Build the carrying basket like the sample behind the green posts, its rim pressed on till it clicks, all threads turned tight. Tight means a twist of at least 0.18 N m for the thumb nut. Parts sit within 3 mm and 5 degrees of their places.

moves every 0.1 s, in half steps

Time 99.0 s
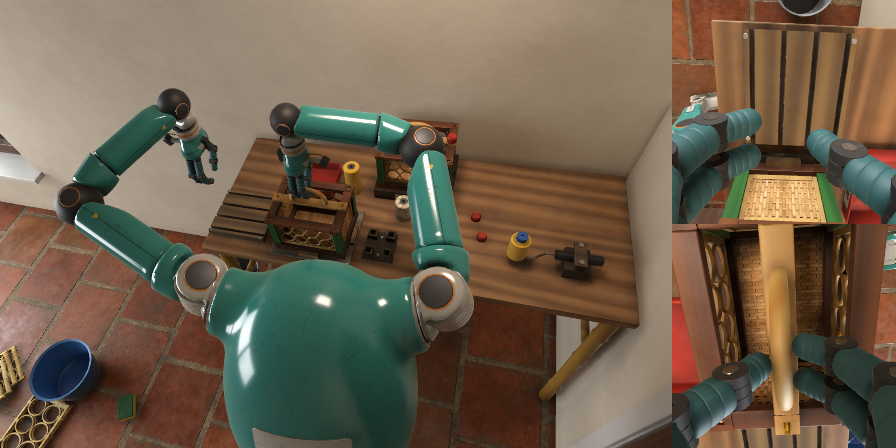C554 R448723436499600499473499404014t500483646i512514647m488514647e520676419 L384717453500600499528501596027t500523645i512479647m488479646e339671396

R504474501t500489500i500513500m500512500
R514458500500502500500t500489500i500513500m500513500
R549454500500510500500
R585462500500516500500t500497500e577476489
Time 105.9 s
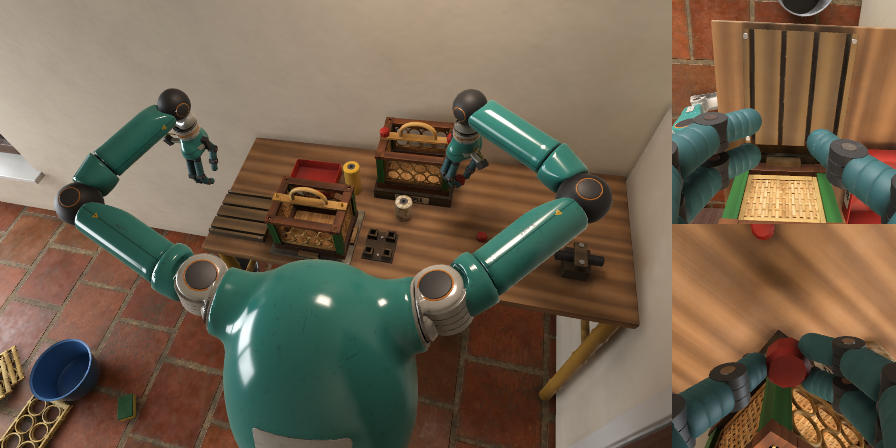C554 R545727440501600501411501454018t500482645i512517647m488518647e590678379 L384717454500600499528501596027t500523645i512479647m488479646e339671396

R398452505500480502500e460486558
R396458505498478500500e453484561
R394462504500478500500
R392468504500480500500
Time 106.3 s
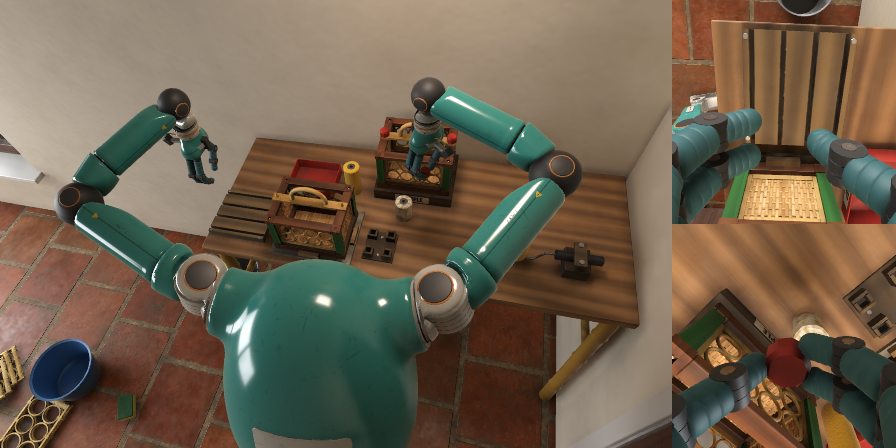C554 R522718441501600501420501440018t500482645i512517647m488518647e580674391 L384717454500600499528501596027t500523645i512479647m488479646e339671396

R392474504500480500500
R390476506500478502500
R388480505500478502500e422482554
R388484503500478500500
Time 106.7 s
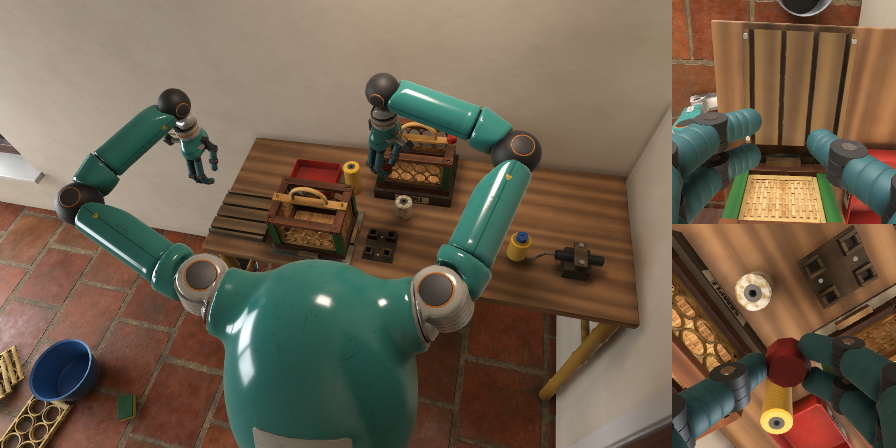C554 R498713442500600500431501428018t500482645i512517647m488518647e565672404 L384718454500600499528501596027t500523645i512479647m488479646e339671396

R388488503500478500500
R390492504500478500500
R388496505500478500500
R388500505502478502500e402492528
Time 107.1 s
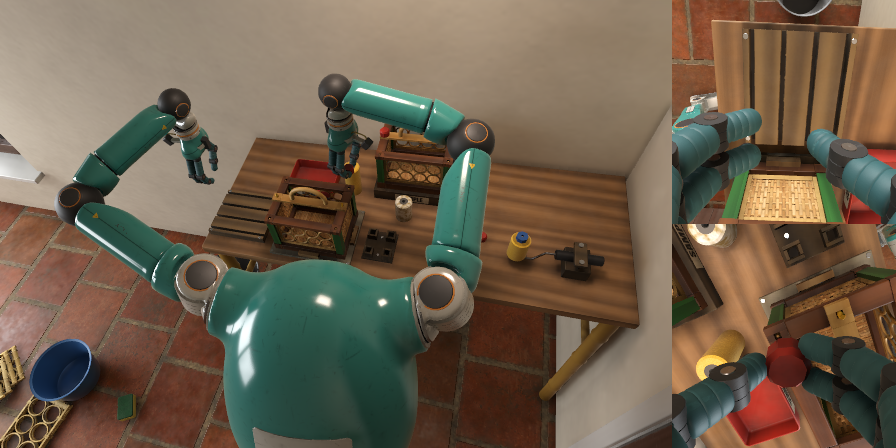C554 R474712442501600500444500417018t500482645i512517647m488518647e544670414 L384717454500600499528501596027t500523645i512479647m488479646e339671396

R388500503502478502500e401490520
R390500504500478500500e396492513
R388502503500478500500
R388500505502478502500
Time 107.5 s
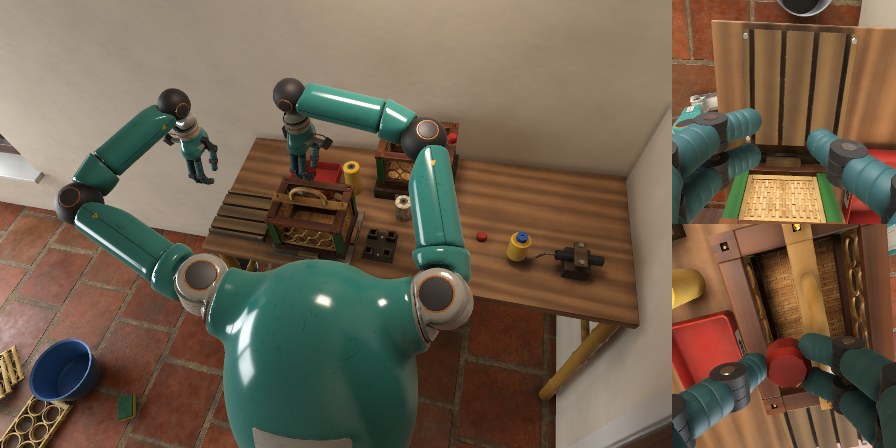C554 R450712443501600500458500409018t500482645i512517647m488518647e521669417 L384718454500600499528501596027t500523645i512479647m488479646e339671396

R388502503502478502500
R392508504502480500500
R410538503500482500500
R433566503500486500500e437528487
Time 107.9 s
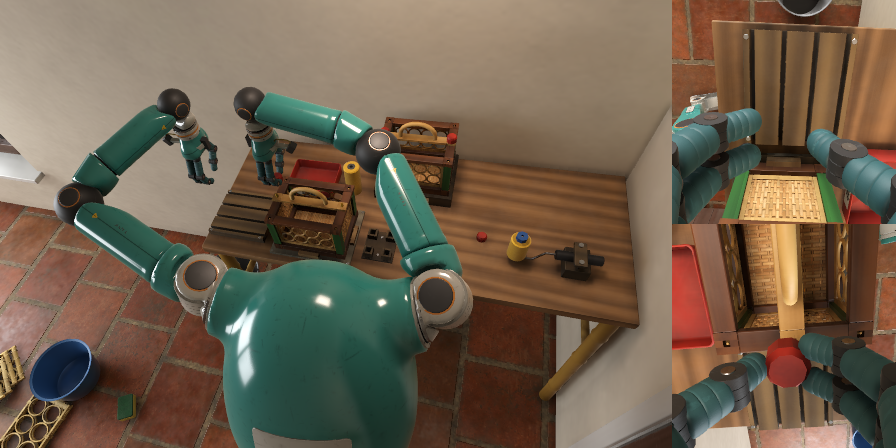C554 R428717443501600500472500404018t500482645i512517647m488518647e497671414 L384718453500600499528501596027t500523645i512479647m488479646e339670396

R463568504e470530497
R488550502502498502500
R500528502
R500508500
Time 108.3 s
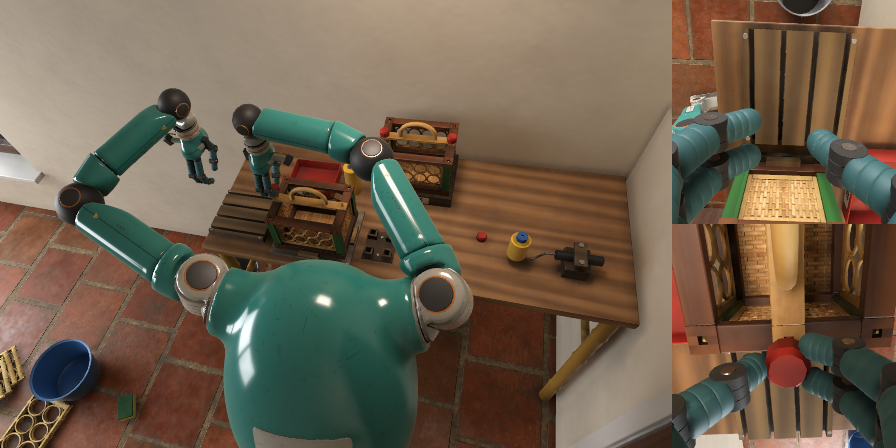C554 R425726444500600500474500404018t500482645i512517647m488518647e494676414 L384717454500600499528501596027t500523645i512479647m488479646e339671396

hold
hold
hold
R502504500
R502508498t500510497i500493498m500492498
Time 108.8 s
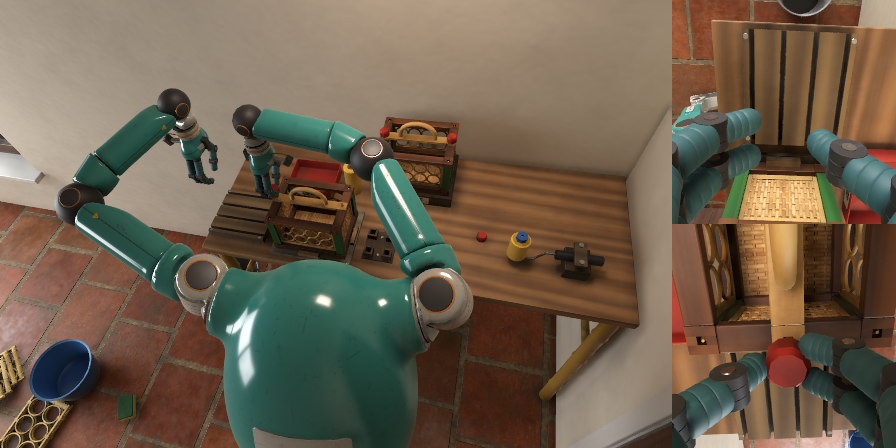C554 R425727444500600500473500404018t500482645i512517647m488518647e494677415 L384717453500600499528501596027t500523645i512479647m488479646e339671396

R502512498t500509497
R502512498
R500510500m500492497
R500510500
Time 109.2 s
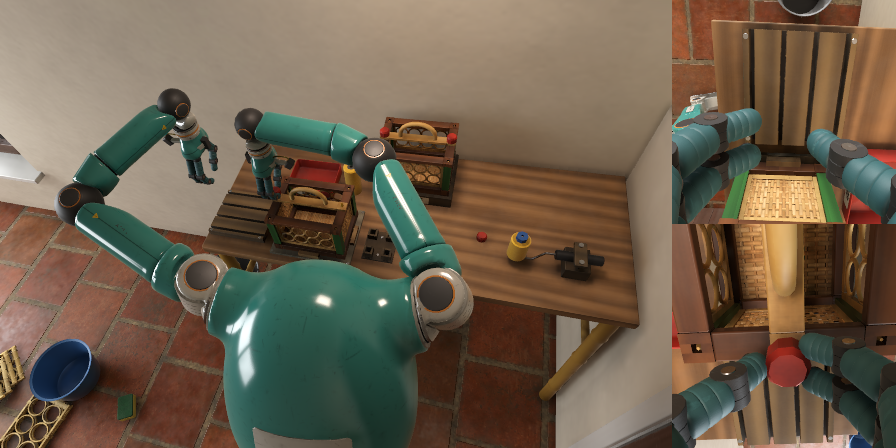C554 R426729443500600500473500404018t500482645i512517647m488518647e495678415 L384718453500600499528501596027t500523645i512479647m488479646e339671396

R500510500
R500510500
R500508500
R500506500
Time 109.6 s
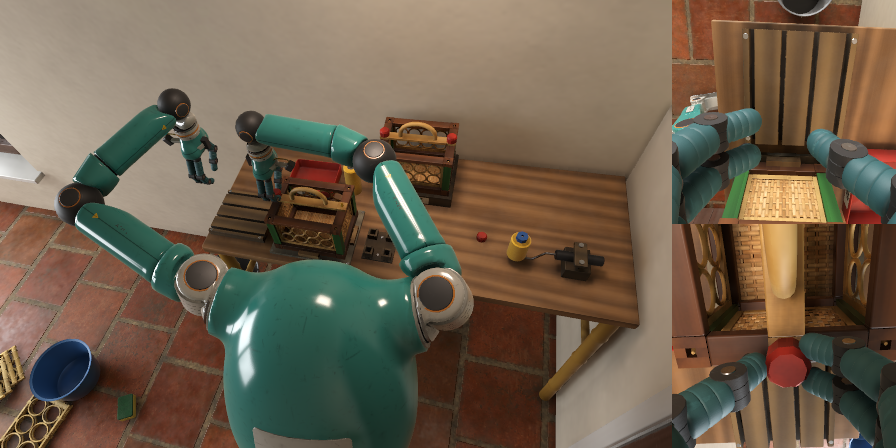C554 R425731443500600500473500404018t500482645i512517647m488518646e495679415 L384717453500600499528501596027t500523645i512479647m488479646e339671396

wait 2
R500500500t500505498i500496499m500496499
R500498500t500501500i500499500m500499500
Rt500499500i500501500m500501500
Rt500498500i500503500m500502500
R500498500t500497500i500504500m500504500
R500492500t500494500i500507500m500506500
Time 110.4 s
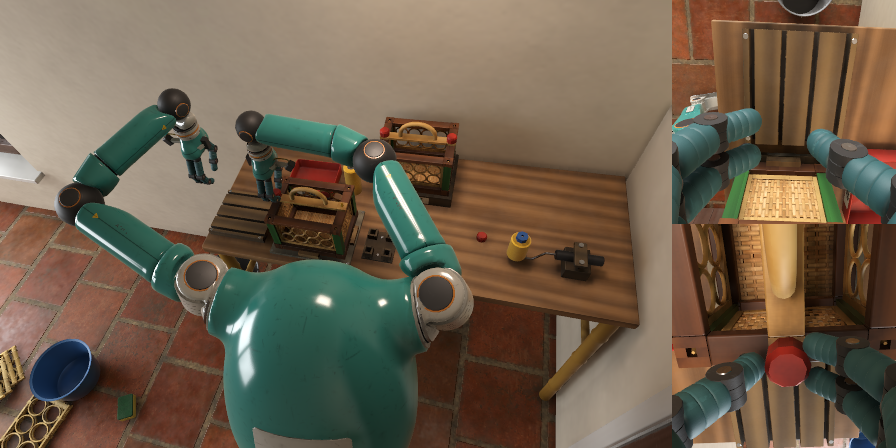C554 R426731443500600500473500404024t500480646i512520647m488520647e495679415 L384718453500600499528501596027t500523645i512479647m488479646e339671396

R500474500t500492500i500507500m500507500
R504454501
R519432497
R540420493e539452498
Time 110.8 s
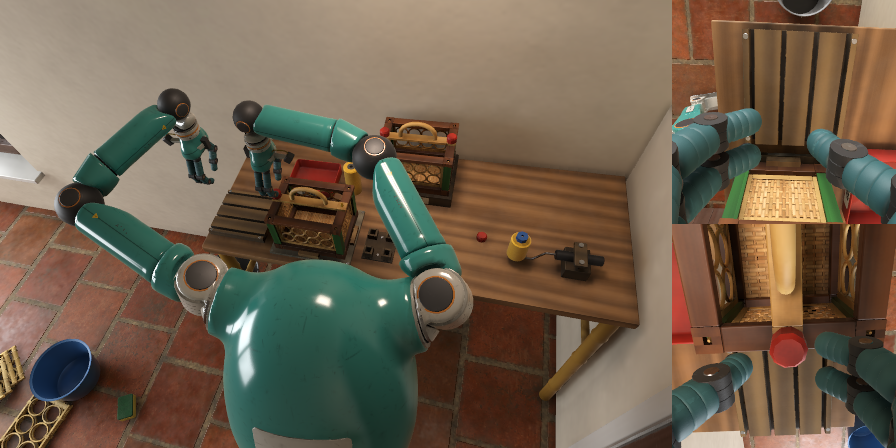C554 R427722443500600500473500404038t500472646i512526647m488527647e496674415 L384718453500600499528501596027t500523645i512479647m488479646e339671396

R569440487500498500500
R592470485500496500500
R604492483
R608496484498498500500e612502507
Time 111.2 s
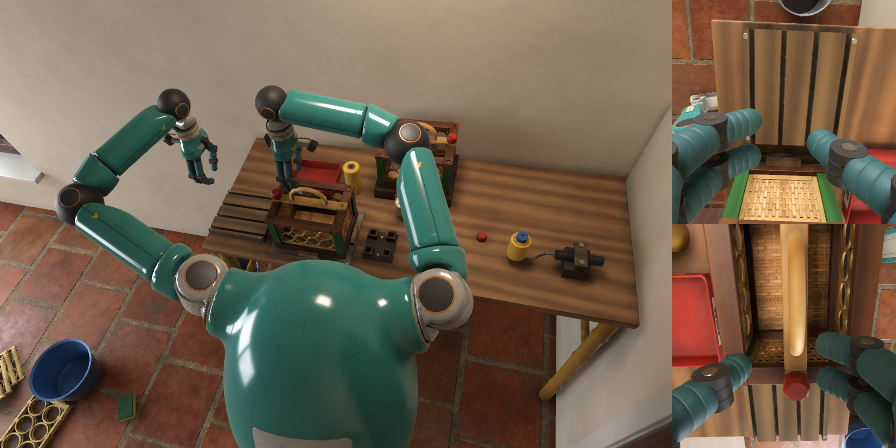C554 R445713440500600501475501403038t500472646i512527647m488527647e516670417 L384718454500600499528501596027t500523645i512479647m488479646e339671396

R607500481498496500500e608500498
R607500481
R609502482498496498500
R606500483e600494472
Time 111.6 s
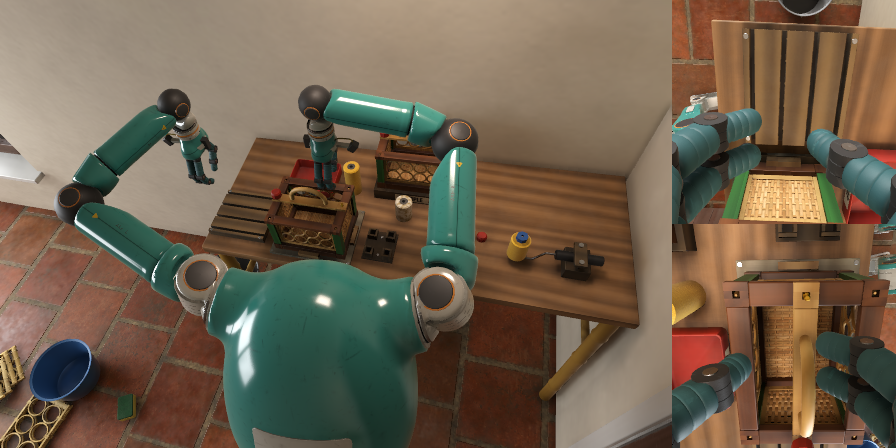C554 R468713436500600501478501403038t500472646i512527647m488527647e539671415 L384718453500600499528501596027t500523645i512479647m488479646e339671396

R609502482498498500500e602484460
R607504481498498500500e601492454
R607510481498496500500e595508453
R604510483e588512450
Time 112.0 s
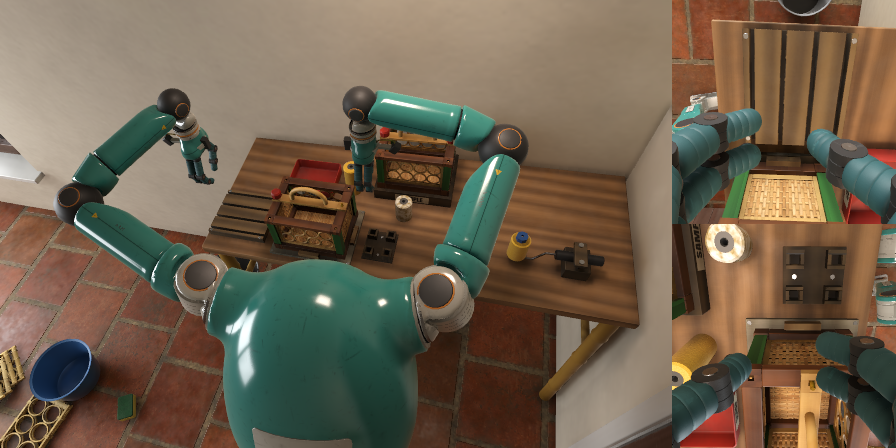C554 R492714433499600501480500402038t500472646i512527647m488527647e561670406 L384717453500600500528500596027t500523645i512479647m488479646e339670396

R607516481498496498500e587518444
R607520481e582514437
R604522483500498498500
R604528483500498500500
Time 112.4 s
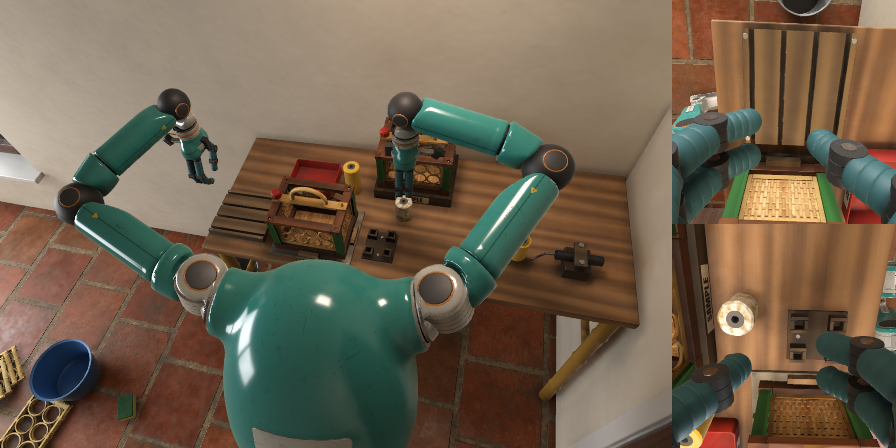C554 R515718429500600500482500402038t500472646i512527647m488527647e579673392 L384718453500600499528501596027t500523645i512479647m488479646e339671396

R602532483500496500500
R602538483
R598544484498498500500
R594550483498498500500
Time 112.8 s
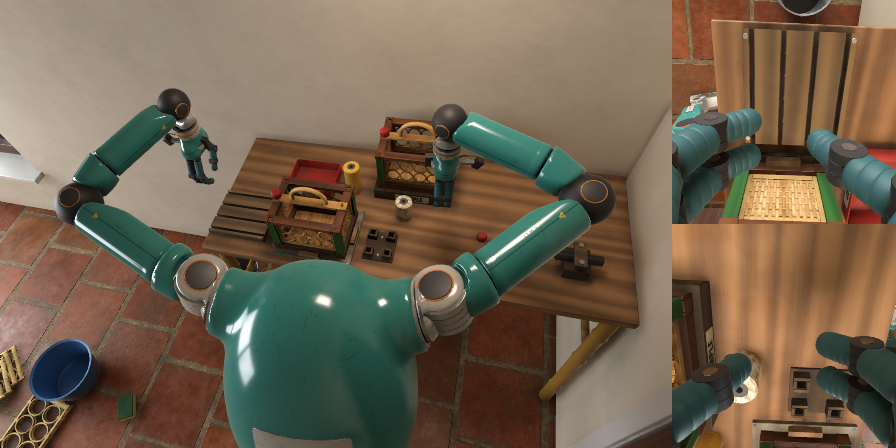C554 R537726426499600500484500401038t500472646i512527647m488527647e592677375 L384717453500600499528501596027t500523645i512479647m488479646e339671396

R590556485500496498500
R586564484
R579574487500498498500
R569580489
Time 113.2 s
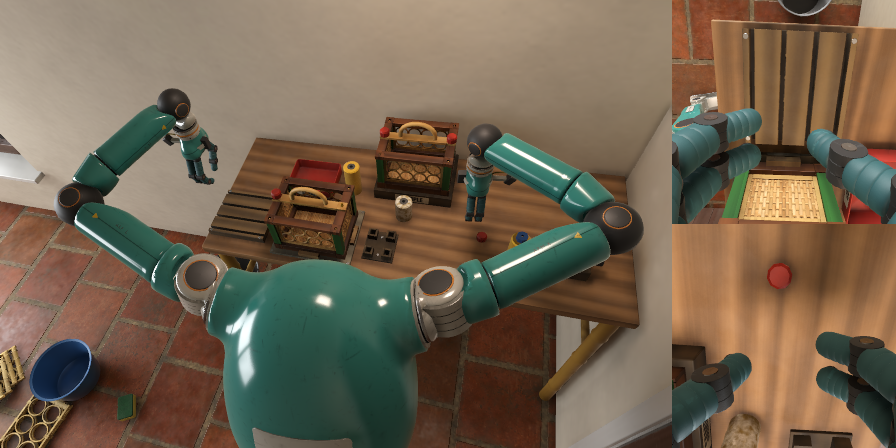C554 R555740422500600500486500401038t500472646i512527647m488527647e598679361 L384717453500600499528501596027t500523645i512479647m488479646e339671396

R554588493500498500500
R537590494
R519574497
R506552499
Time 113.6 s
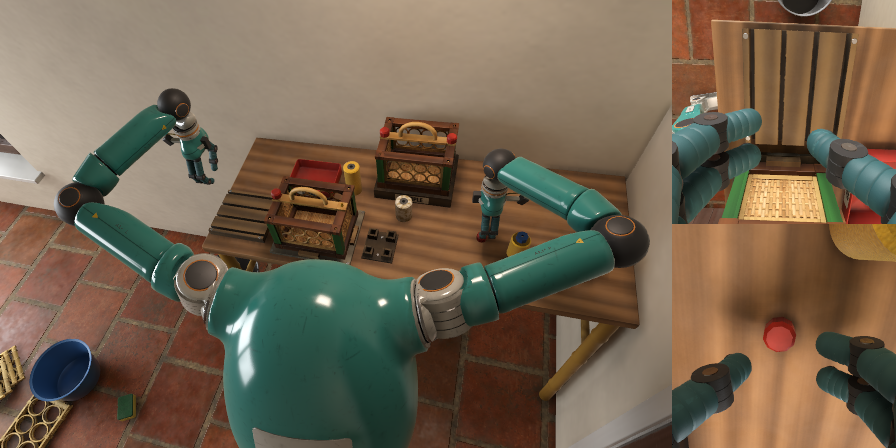C554 R563758421500600500487500401038t500472646i512527647m488527647e599682357 L384718453500600499528501596027t500523645i512479647m488479646e339671396

R500526500
R500508500
hold
hold
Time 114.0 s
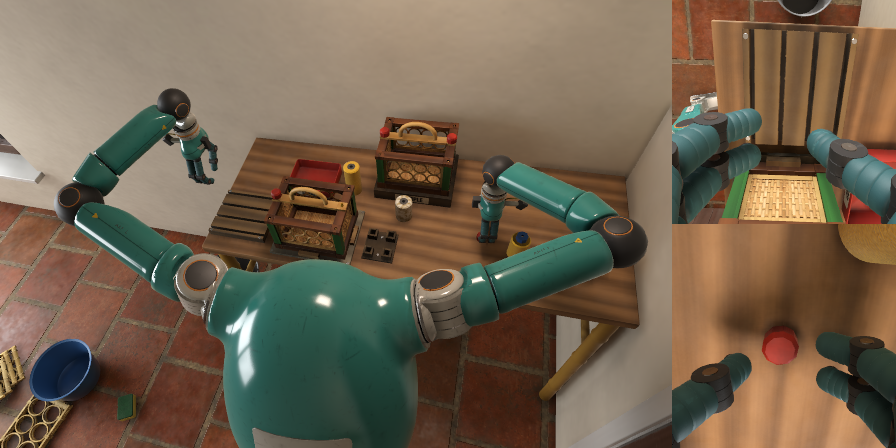C554 R564761421500600500487500401038t500472646i512527647m488527647e599684358 L384717453500600499528501596027t500523645i512479647m488479646e339671396

R497516506t500505500i500494500m500495500 L512492498500484500500t500502500i500498500m500498500
R496532510498500500500t500506500 L527484494500464500500
R497540508t500506500i500494500m500494500 L544486489500444500500t500501500
R499536504t500506500i500494500m500494500 L557494487500426500500
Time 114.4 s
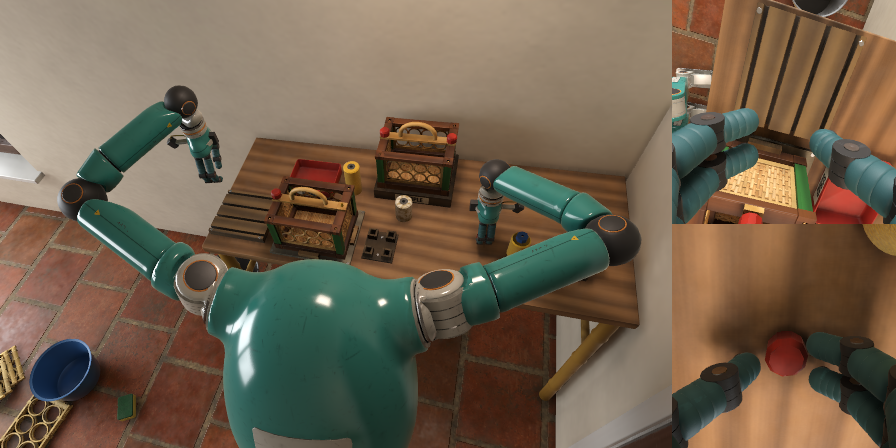C554 R563768423500600499487499401027t500478646i512521647m488522647e599687360 L391715452500600500497500600030t500524645i512477647m488477646e340670398

R500522502t500506500i500494500m500494500 L563498486500418500500
Rt500506500i500494500m500494500 L563500484500416498500
R500500500t500501500m500499500 L563500484498414498500e524486524
Rt500505498i500496498m500497498 L563500484498414498500
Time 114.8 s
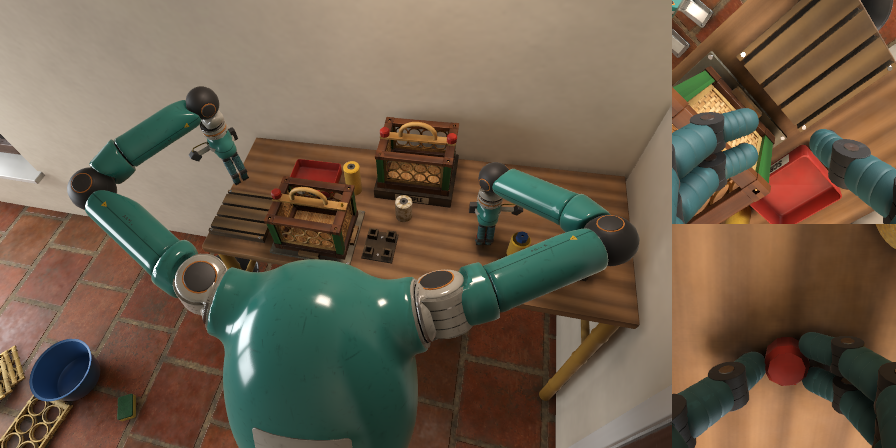C554 R563770423500600499487499401020t500481646i512517648m488519647e599688361 L404715449500600500439500579030t500524645i512477647m488477646e345668404

Rt500509496i500493497m500493497 L565500485500414500500
Rt500513495i500491496m500491497 L565500485500414500500
L563498486500414500500
L561504486498416500500
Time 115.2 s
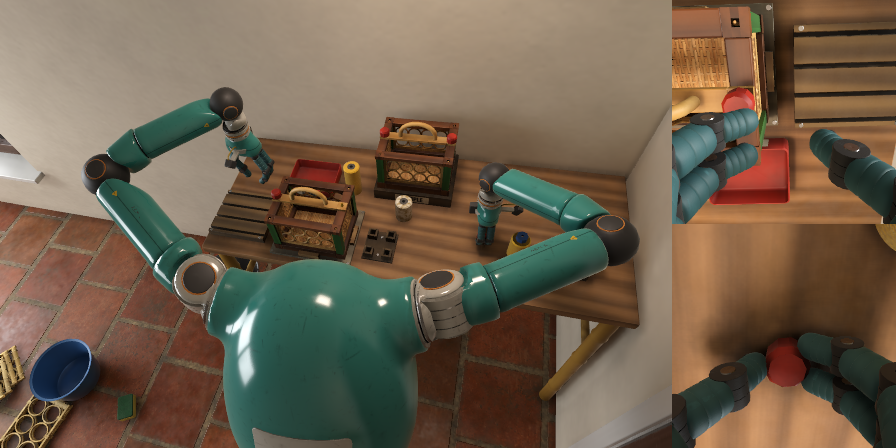C554 R563770423500600499487499401018t500482645i512516647m488518646e599688361 L418715445499600500404499528030t500524645i512477647m488477646e352666410

L553528487498428498500e527492521
L540550491500444498500
L521556495500468500500
L507548497500488500500
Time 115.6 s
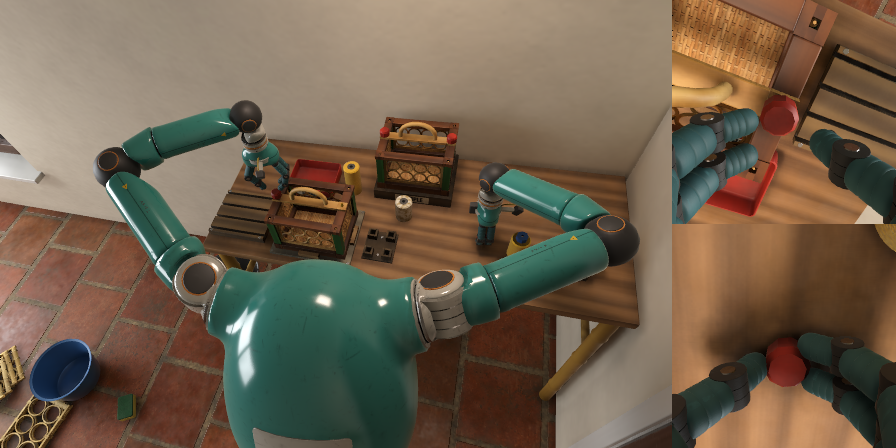C554 R563770423500600499487499401018t500482645i512516647m488518646e599688361 L425725444500600500400500494030t500524645i512477647m488477646e357666415

L500528500
L500510500
hold
hold
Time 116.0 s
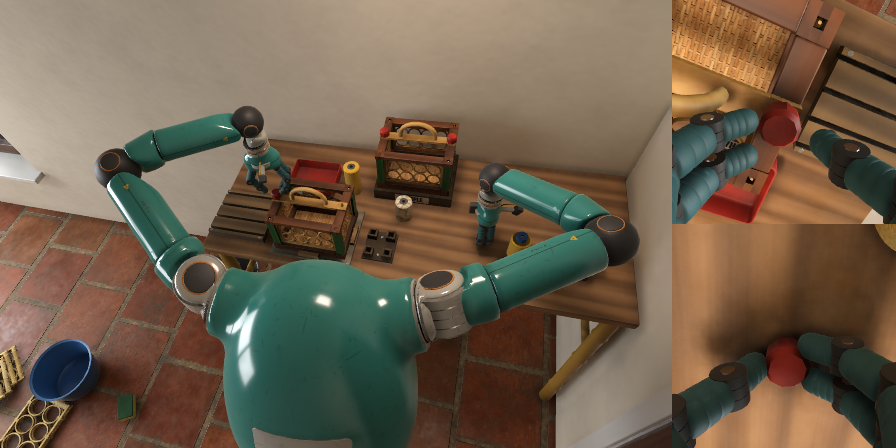C554 R563770423500600500487500401018t500482645i512516647m488518646e599688361 L425727444500600500400500494030t500524645i512477647m488477646e357667415

R498488500
R498472500502500498500
R498446500
R494424501500498500500e498468489
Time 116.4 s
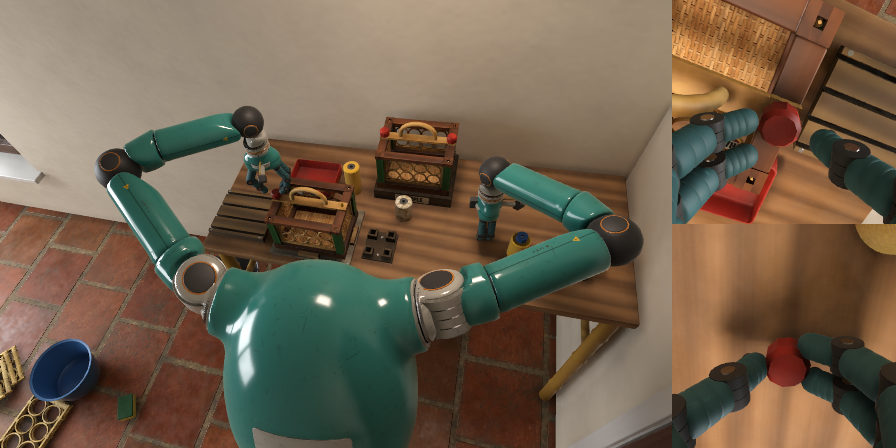C554 R563761423501600501487501401018t500482645i512516647m488518646e599686360 L425727444500600500400500494030t500524645i512477647m488477646e357667415

R486406502498494502500e495464495
R477398502500490500500
R465400502500486500500
R457398505500482500500
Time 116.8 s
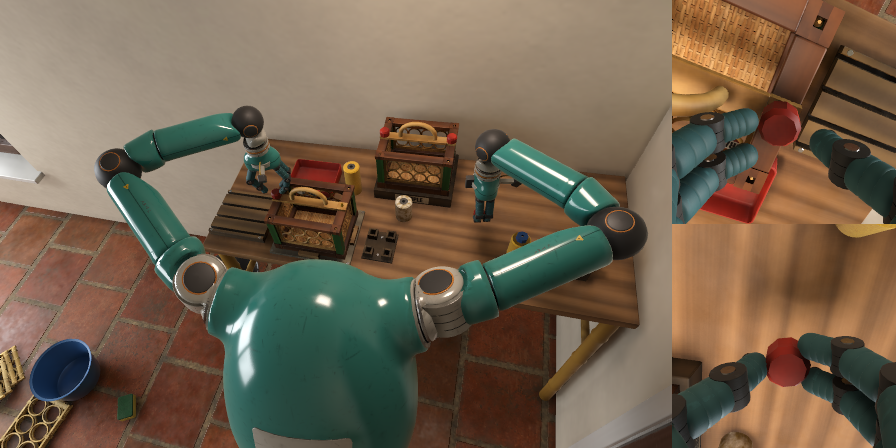C554 R557740423501600501495501400018t500482645i512516647m488518646e598679359 L425727444500600500400500494030t500524645i512477647m488477646e357667415

R444408505498476500500
R434416507498472500500
R419428509498468502500
R411442509500462502500
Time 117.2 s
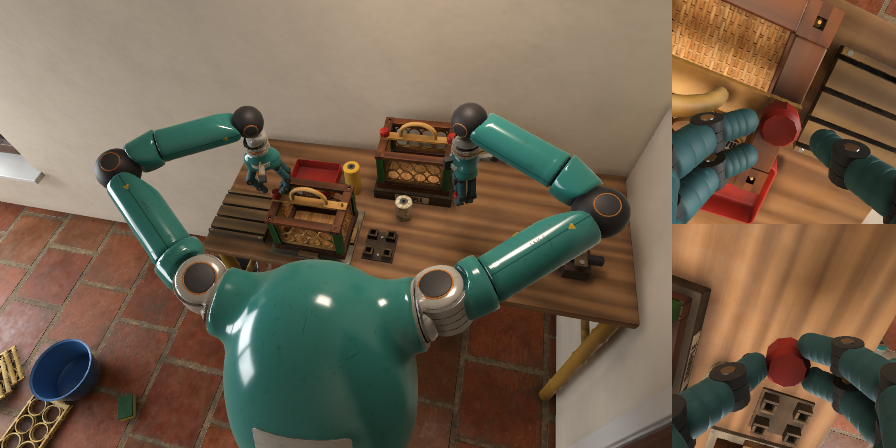C554 R542722425500600500518500402018t500482645i512516647m488518646e594677370 L425727444500600500400500494030t500524645i512477647m488477646e357667415

R403462510500458500500e461492575
R395480511500456500500e452492583
R391492510498454500500e443502588
R391500510498454500500e437504585
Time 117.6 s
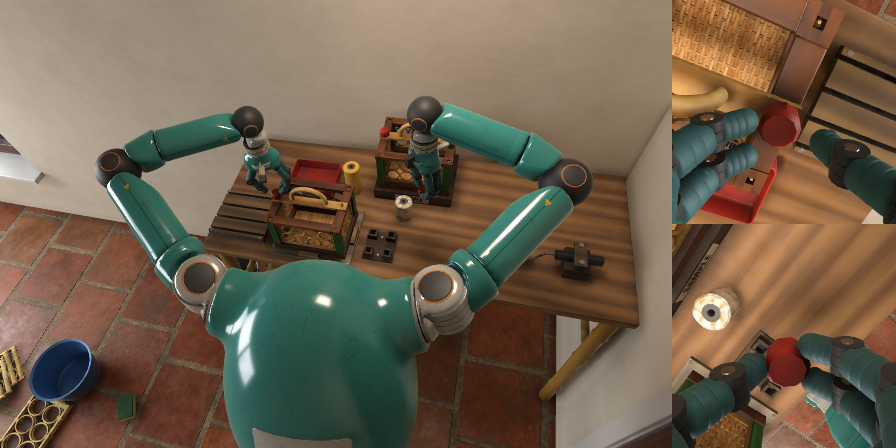C554 R519718426501600500549499413018t500482645i512516647m488518646e584676387 L425727444500600500400500494030t500524645i512477647m488477646e357667415

R390500512500454500500e428502581
R391500510500454502500e425500573
R391500510500454502500
R393502510500454500500
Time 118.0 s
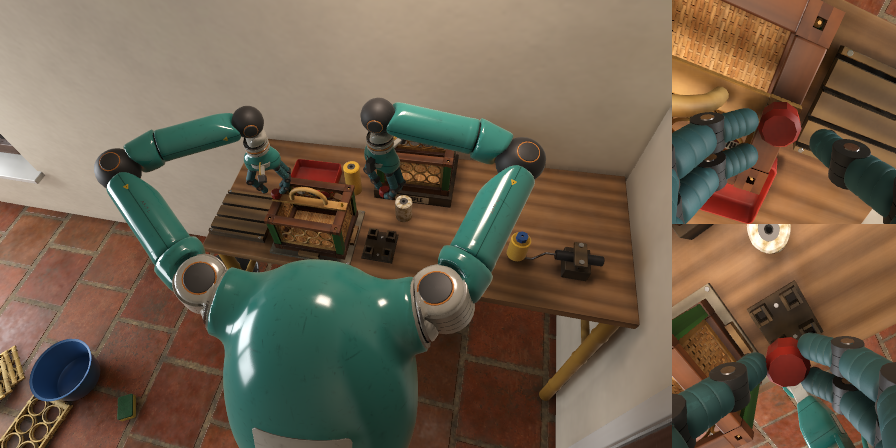C554 R495719428501600500576499435018t500482645i512516647m488518646e567676404 L425727444500600500400500494030t500524645i512477647m488477646e357667415

R391502510500454500500
R393504510500454502500
R403514510500458502500e417506537
R419524509502466502500e431510527
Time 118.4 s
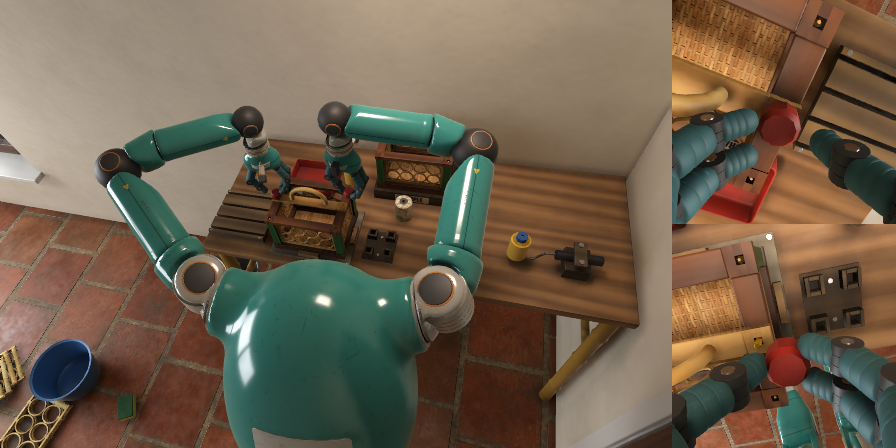C554 R474721430501600499593499463018t500482645i512516647m488518646e547678415 L425727444500600500400500494030t500524645i512477647m488477646e357667415

R453536504502480500500e461516516
R484540501
R498526500500498502500
hold
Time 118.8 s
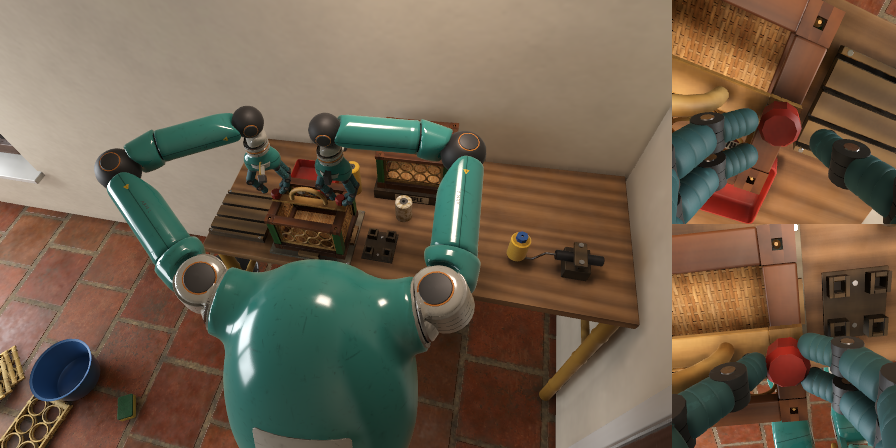C554 R469727430500600500595500469018t500482645i512516647m488518646e542681417 L425727444500600500400500494030t500524645i512477647m488477646e357667415

R500500500
R500500500
Lt500498500i500502500m500502500
R502504500 L501502496t500497499i500503499
R502508500t500510496i500492497 L501504494t500498500i500502500
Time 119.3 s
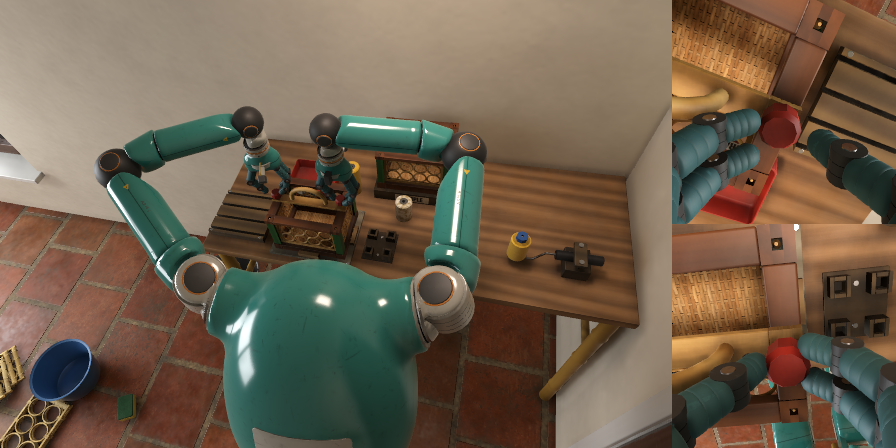C554 R470727430500600500595500469018t500482645i512516647m488518646e542681417 L425727443500600500400500494027t500522645i512479646m488478646e357667415

R502510500m500493498 L499508496t500498500i500502500m500501500
R500510502i500493498 L498510498t500501500i500499500m500499500
R500510502 L500510500t500501500i500500501m500500501
R500510500 L500508500i500499500
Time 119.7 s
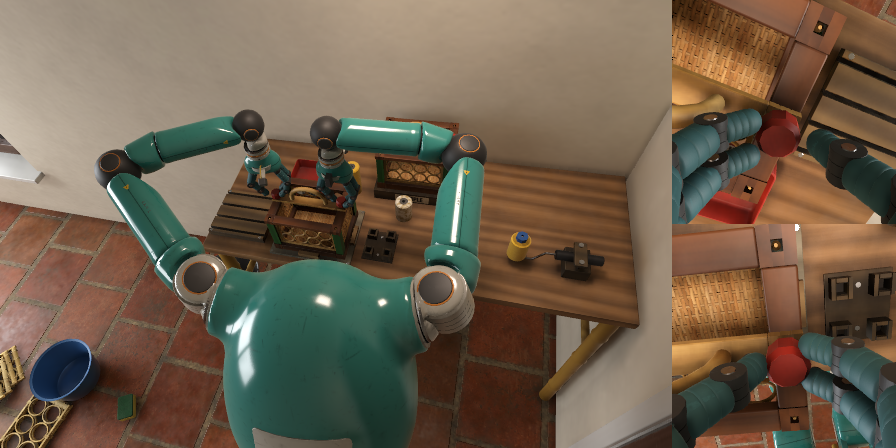C554 R470730431500600500595500469018t500483645i512517647m488518647e543683417 L425729443500600500400500494027t500522645i512479647m488478647e356668415

R500510500 L500508500m500501500
R500508500 L500508500
hold
Rt500509497i500492497
hold
Li500501500
